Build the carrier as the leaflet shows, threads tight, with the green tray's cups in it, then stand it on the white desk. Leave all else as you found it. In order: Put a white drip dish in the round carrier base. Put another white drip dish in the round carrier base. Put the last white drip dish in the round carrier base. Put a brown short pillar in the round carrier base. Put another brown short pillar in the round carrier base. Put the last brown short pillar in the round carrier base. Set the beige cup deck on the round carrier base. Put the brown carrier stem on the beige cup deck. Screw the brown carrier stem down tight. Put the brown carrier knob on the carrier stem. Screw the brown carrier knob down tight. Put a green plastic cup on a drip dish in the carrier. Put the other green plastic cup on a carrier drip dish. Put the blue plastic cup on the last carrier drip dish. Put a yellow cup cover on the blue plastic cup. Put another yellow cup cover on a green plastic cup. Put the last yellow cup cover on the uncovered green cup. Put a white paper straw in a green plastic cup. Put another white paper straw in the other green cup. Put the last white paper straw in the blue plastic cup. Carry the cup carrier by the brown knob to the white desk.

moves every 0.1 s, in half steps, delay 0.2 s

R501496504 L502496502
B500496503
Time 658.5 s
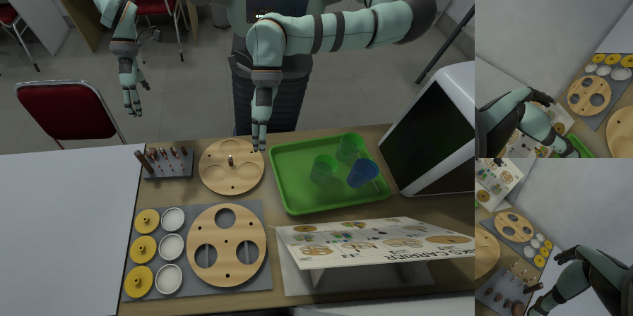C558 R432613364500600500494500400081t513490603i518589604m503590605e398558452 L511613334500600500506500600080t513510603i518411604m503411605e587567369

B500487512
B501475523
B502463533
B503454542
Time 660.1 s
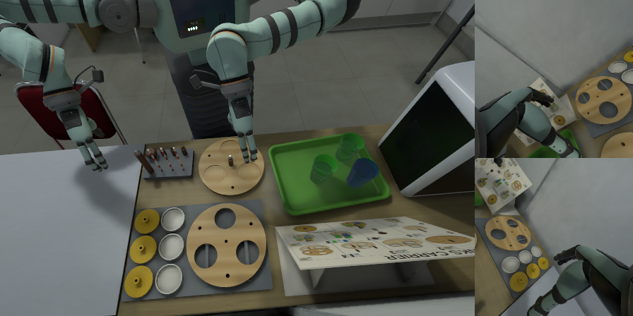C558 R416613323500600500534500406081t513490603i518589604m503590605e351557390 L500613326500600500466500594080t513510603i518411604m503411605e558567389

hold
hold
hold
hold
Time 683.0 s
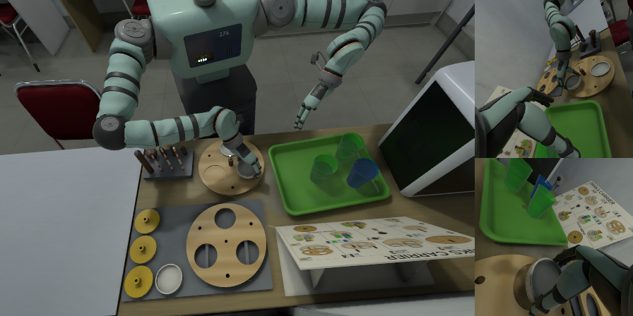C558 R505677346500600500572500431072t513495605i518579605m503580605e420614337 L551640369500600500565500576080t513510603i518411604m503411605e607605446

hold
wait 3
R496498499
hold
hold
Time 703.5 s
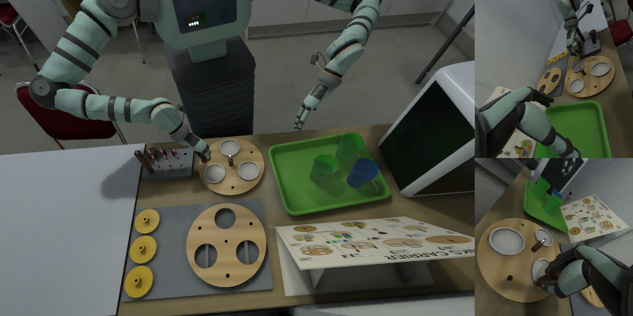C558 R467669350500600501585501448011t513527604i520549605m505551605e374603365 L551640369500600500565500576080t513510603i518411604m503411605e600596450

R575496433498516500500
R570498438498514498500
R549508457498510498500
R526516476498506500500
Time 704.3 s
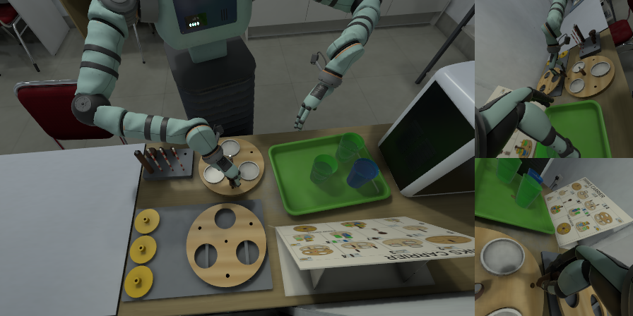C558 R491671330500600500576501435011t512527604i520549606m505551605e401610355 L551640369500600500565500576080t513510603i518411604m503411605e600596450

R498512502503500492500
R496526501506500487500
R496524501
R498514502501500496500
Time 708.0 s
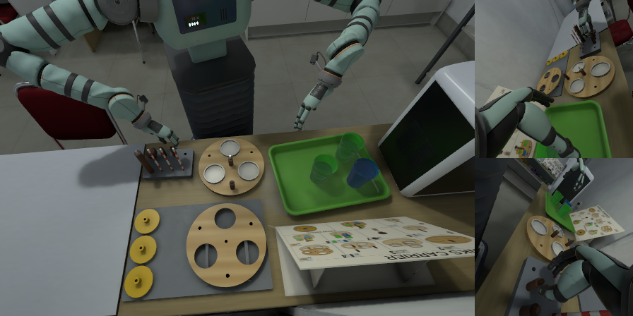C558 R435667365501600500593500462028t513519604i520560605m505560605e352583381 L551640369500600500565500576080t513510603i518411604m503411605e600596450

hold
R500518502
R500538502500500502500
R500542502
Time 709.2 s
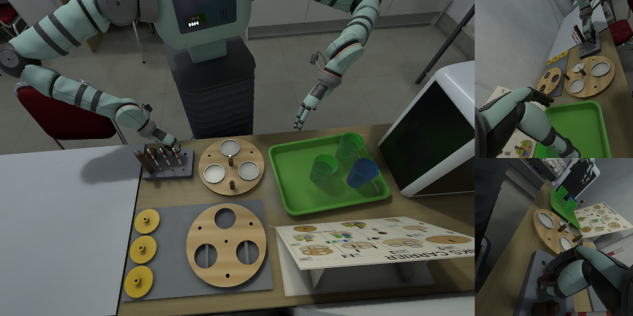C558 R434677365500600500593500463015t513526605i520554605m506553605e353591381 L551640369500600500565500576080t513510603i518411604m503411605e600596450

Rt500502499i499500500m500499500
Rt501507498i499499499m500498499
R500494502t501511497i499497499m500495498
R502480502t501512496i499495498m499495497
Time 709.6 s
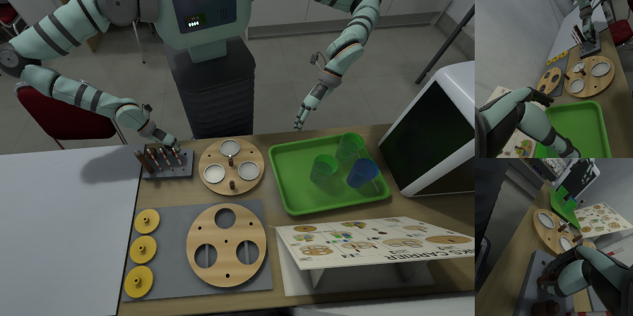C558 R434677365500600500593500463013t513526605i520552606m506552606e353591381 L551640369500600500565500576080t513510603i518411604m503411605e600596450

R506464503500502500500t501510497
R526464502500504500500t501510497i499494498m500494498
R550474504500508500500e520522477
R574484503500510500500
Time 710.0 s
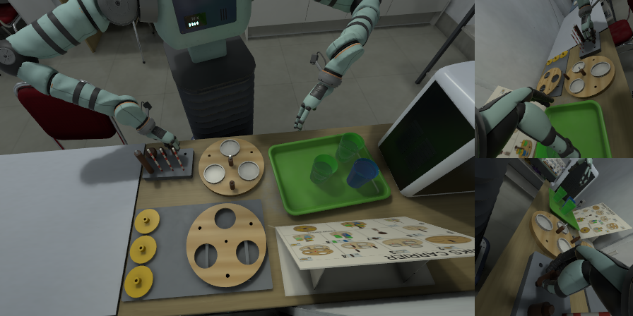C558 R436673365500600500593500462011t513528604i520552605m505552605e353589380 L550640369500600500565500576080t513510603i518411604m503411605e600596450

R589490503498512500500
R596490505498514500500
R598490505500514498500
R596492505500512500500
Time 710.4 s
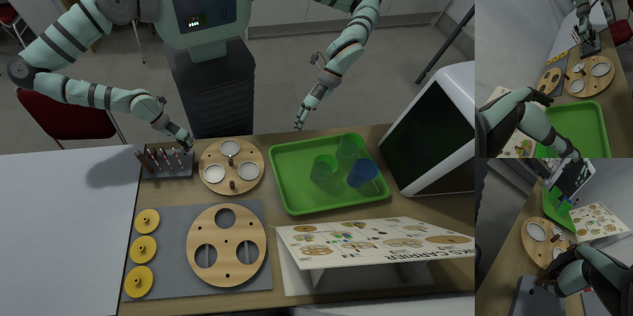C558 R450670366499600500590500456011t513528604i520551605m506552605e360599375 L551640369500600500565500576080t513510603i518411604m503411605e600596450

R596490505498512500500
R598490505498512500500e599556477
R596494505498512500500e604546482
R596494505498512500500
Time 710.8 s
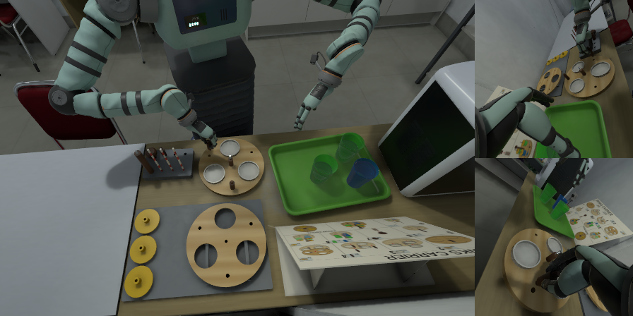C558 R475669366500600500584501446011t513528604i520551605m506552605e385619367 L551640369500600500565500576080t513510603i518411604m503411605e600596450

R594496506500512498500
R592496506500514498500
R585500503498514500500
R558510503498508500500
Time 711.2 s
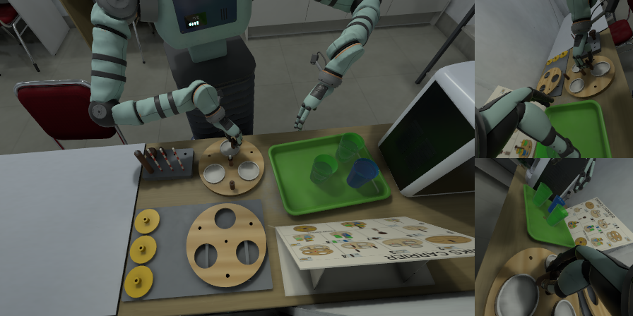C558 R497668367500600501579501438011t513528604i520551605m506552605e408628367 L551640369500600500565500576080t513510603i518411604m503411605e600596450

R532516503498504498500
R512512500e514502500
hold
hold
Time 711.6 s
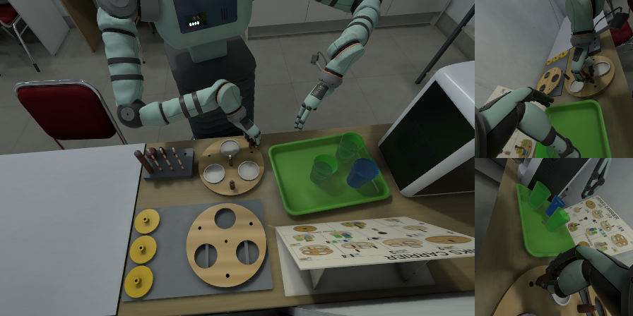C558 R509671367499600500575500434011t513528604i520551605m506552605e418630368 L551640369500600500565500576080t513510603i518411604m503411605e600596450

hold
R495512503498500500500
R493526503496500499500
R495524503
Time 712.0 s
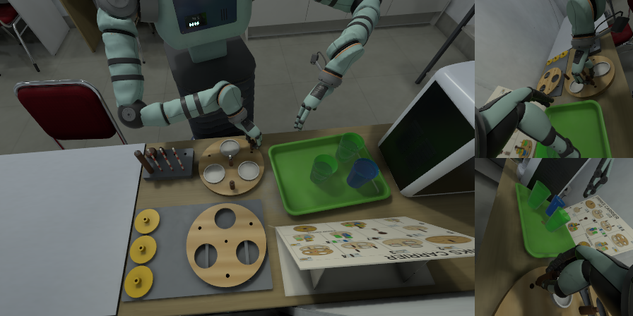C558 R508672367500600499575500434011t513528604i520551605m506552605e417630369 L551640369500600500565500576080t513510603i518411604m503411605e600596450

R496516501
hold
R498500502
hold
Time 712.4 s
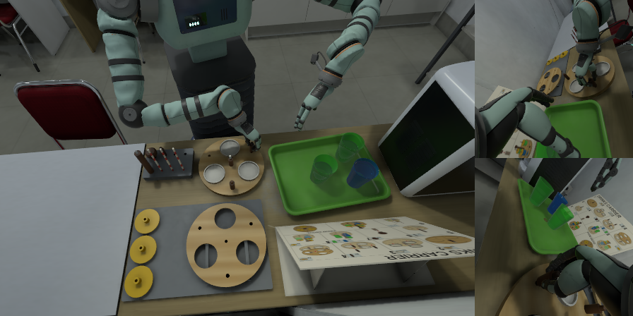C558 R508677367500600498575499434011t513528604i520551605m506552605e417632370 L551640369500600500565500576080t513510603i518411604m503411605e600596450

hold
R498506502
R498514502t500507498i500496499m499495498
Rt500503499i500499499m500498499
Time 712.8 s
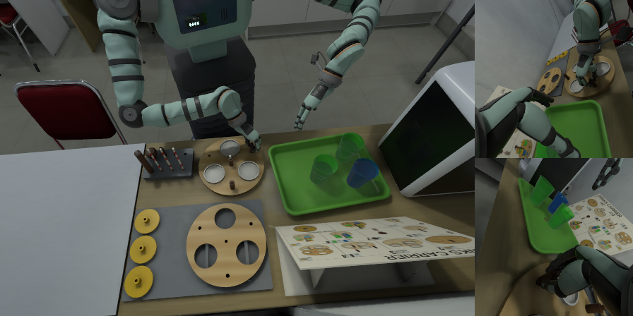C558 R508677367500600498575499434011t513528604i520551605m506552605e417632370 L551640369500600500565500576080t513510603i518411604m503411605e600596450

Rt500499500i500501500m500501500
Rt500499500m500502500
Rt500498500i500502500m500502500
Rt500498500i500503500m500502500
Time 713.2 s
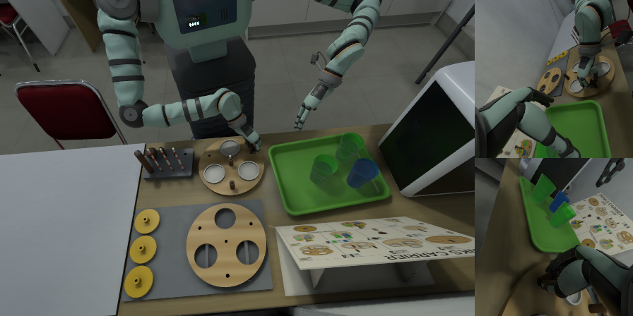C558 R508679368500600498575499434013t513527604i520552605m506553605e417632371 L551640369500600500565500576080t513510603i518411604m503411605e600596450

R498492500t500494500i500506500m500505500
R498472500t500494500m500506500
R496452501m500504500e500488488
R490450502e494486487
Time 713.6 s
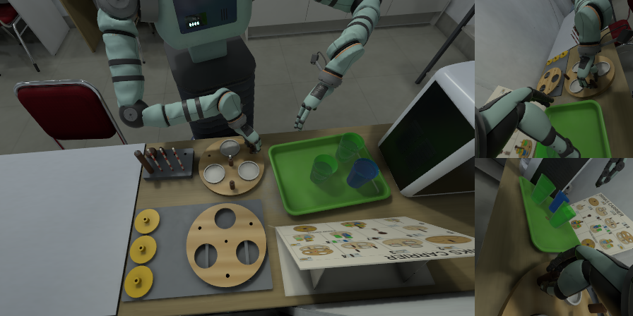C558 R508678367500600498575499434022t513523604i520557605m505557605e417632370 L551640369500600500565500576080t513510603i518411604m503411605e600596450

R476458500i500501500e481488489
R445474500e451490492
R417490501500498500500e420488496
R401498501502496500500e401480501
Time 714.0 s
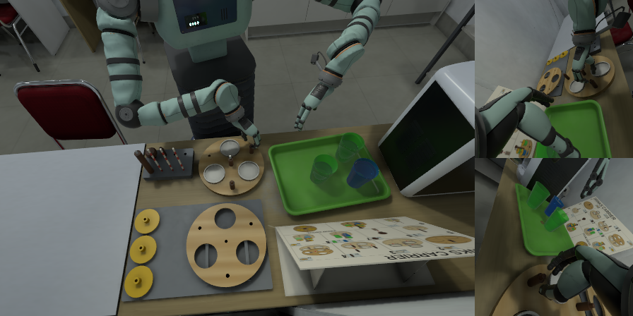C558 R504669367500600498575498434027t513520604i520559605m506559605e411629368 L551640369500600500565500576080t513510603i518411604m503411605e600596450

R395500500e394472506
R393500498502498500500e393462510
R395500498e395452514
R394500494500498502500
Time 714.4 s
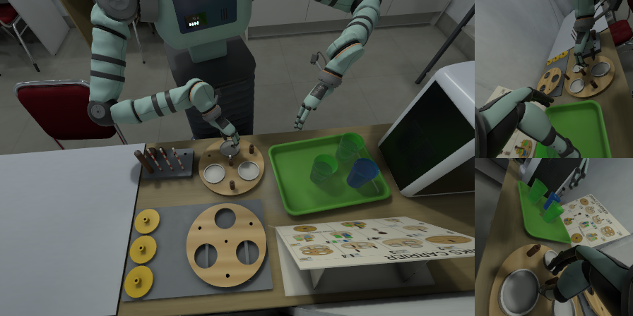C558 R482668367501600499576499435027t513520604i520560605m506559605e388623369 L551640369500600500565500576080t513510603i518411604m503411605e600596450

R394500492500496502500
R395500488502496500500
R395500484502496500500
R397496484500496500500
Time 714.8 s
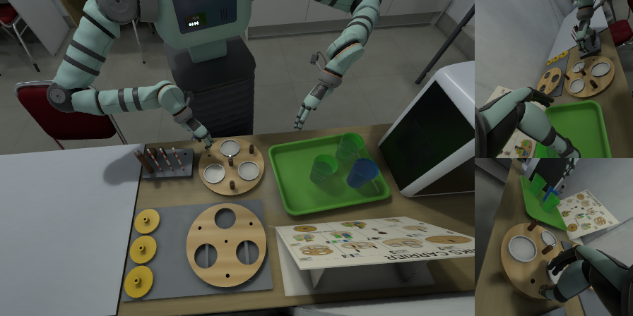C558 R462669366500600499577499437027t513520604i520560605m506559605e370613374 L551640369500600500565500576080t513510603i518411604m503411605e600596450

R398490491502496500500
R403484499502502502500
R414482509500508502500
R439492513500508500500
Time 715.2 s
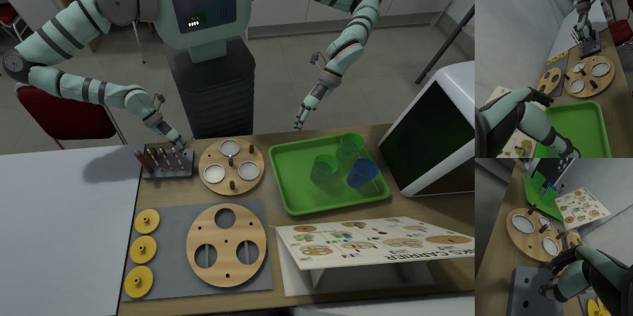C558 R436667363500600500579500439027t513520604i520560605m506559605e351587384 L550640369500600500565500576080t513510603i518411604m503411605e600596450

R464504511502506500500
R483506505
hold
hold
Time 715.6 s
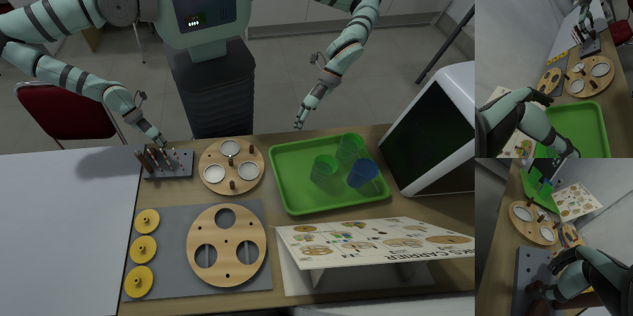C558 R424667365500600500576500435027t513520604i520560605m506559605e347579389 L550640369500600500565500576080t513510603i518411604m503411605e600596450

hold
hold
R500498502
R500510502
R502528502498500500500e505528495
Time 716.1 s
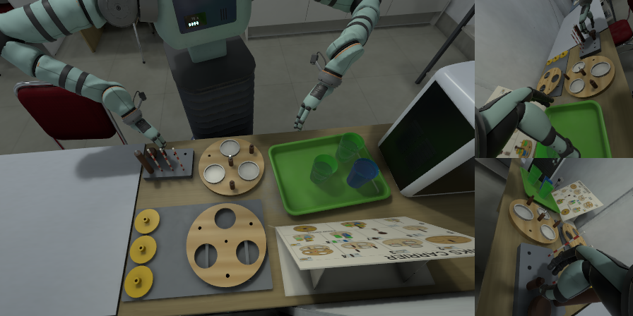C558 R424667365500600501576500435027t513520604i520560605m506559605e347580389 L550640369500600500565500576080t513510603i518411604m503411605e600596450

R502540502
R500542500
R498532502t500505500i500496500m500495500
R500514502
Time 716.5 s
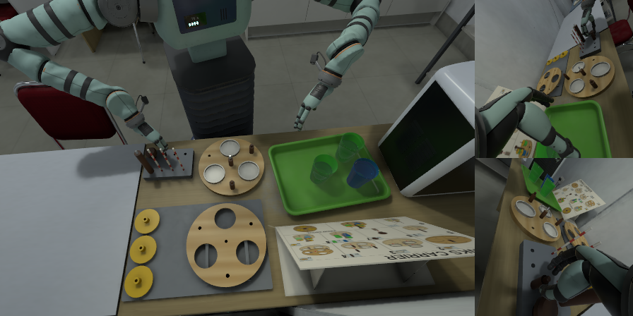C558 R425673365500600500576500435027t513520604i520560605m506559605e348585389 L551640369500600500565500576080t513510603i518411604m503411605e600596450

R500502502t500505500i500496500m500495500
Rt500504500i500495500m500495500
Rt500504500m500495500
Rt500504500i500495500m500494500
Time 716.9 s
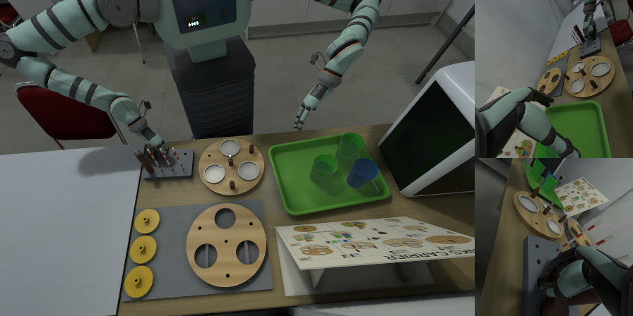C558 R425678365500600500576500435019t513524604i520556605m506555605e348589389 L550640369500600500565500576080t513510603i518411604m503411605e600596450

Rt499499500i500495500m500499500
Ri500497500m500500499
Rt500506498i499499499m500497498
Rt501511497i499499499m500495498
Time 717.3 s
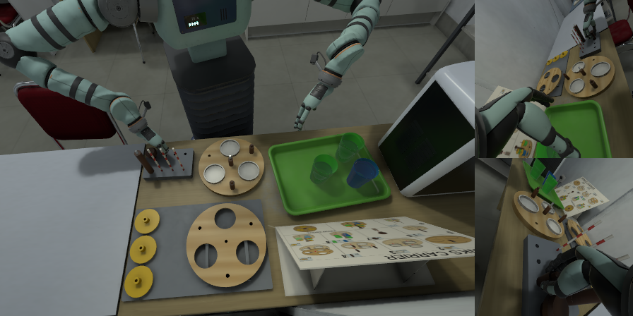C558 R425678365500600500576500435013t513525605i521550606m506551606e348589389 L551640369500600500565500576080t513510603i518411604m503411605e600596450

R500486502
R502466502i499497499
R518460501t501508498
R542470500m499495498
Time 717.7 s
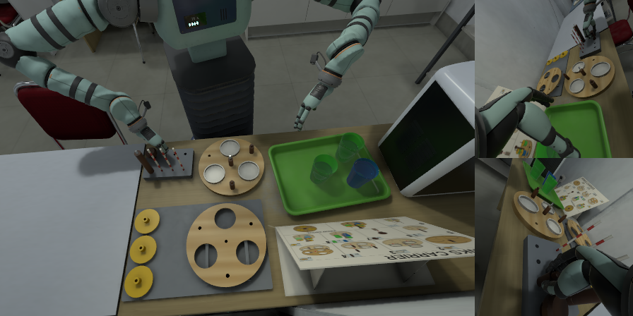C558 R424676365500600500576500435011t513527604i520551605m506551605e348586389 L550640369500600500565500576080t513510603i518411604m503411605e600596450

R569482500500498500500
R589488499
R601490499500498500500
R603490500
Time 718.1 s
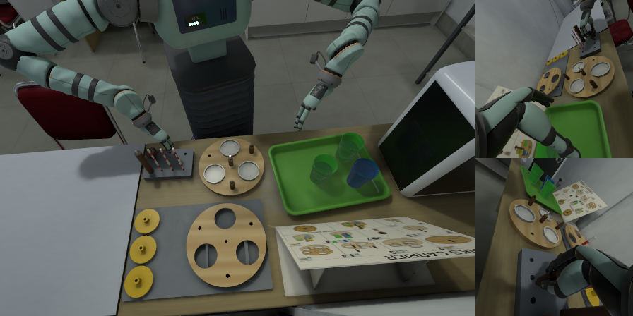C558 R436670365500600500576500435011t513527604i520551605m505551605e354595383 L550640369500600500565500576080t513510603i518411604m503411605e600596450

R599490501500498500500e576570453
R595490502t500509497i500496498m500495498e578558455
R575498501498498498500t500510497i500495498m500494498
R546510503t500511497
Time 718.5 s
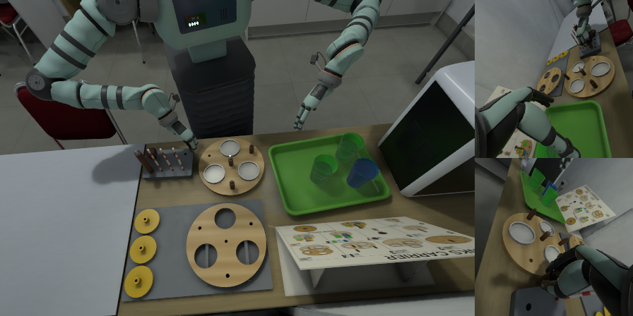C558 R458669364499600500577501436011t513527604i520551605m505551605e370611372 L551640369500600500565500576080t513510603i518411604m503411605e600596450

R522514503t500509497i499496499
R506506501500498500500t500508498i499497499m500495498
Rt500507498
hold
